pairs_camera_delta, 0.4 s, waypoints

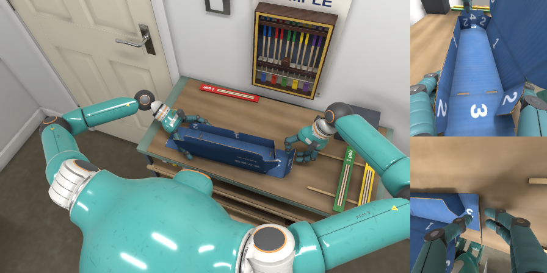R 294 56 1062, -28 48 83, 90 43 5, 22, tips 0 -20 146, 12 18 147, -12 20 146. L -23 10 1157, 79 58 22, -43 77 -46, 125, tips 0 77 145, 12 -65 146, -12 -66 147. Base. Camera 1855, -9 -55 -83

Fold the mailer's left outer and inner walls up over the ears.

R: position x=-6 y=+6 z=+27 rotation rx=-0.2 ry=+1.3 rz=-0.9 grip=-15 thumb thumb_x=+0 thumb_y=+8 thumb_z=+0 index index_x=+0 index_y=-8 index_z=-1 middle middle_x=+0 middle_y=-8 middle_z=+0 | L: position x=+0 y=+0 z=+0 rotation rx=-0.2 ry=-0.2 rz=+0.3 grip=-2 thumb thumb_x=+0 thumb_y=-1 thumb_z=+1 index index_x=+0 index_y=+1 index_z=+0 middle middle_x=+0 middle_y=-1 middle_z=+0 | base forward=-1 left=+0 turn_left=+0.0
